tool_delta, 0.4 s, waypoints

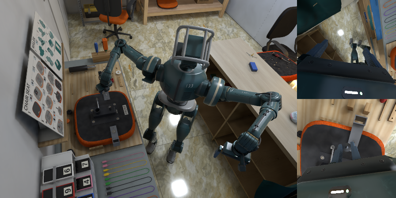R -265 1114 938, -23 95 21, 72 2 69, 25. L 452 891 346, 0 100 0, -92 0 40, 110. Base. Camera 1277, 6 78 62, 100 -7 0

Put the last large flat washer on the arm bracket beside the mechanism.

R507526503491497523496 L500500500
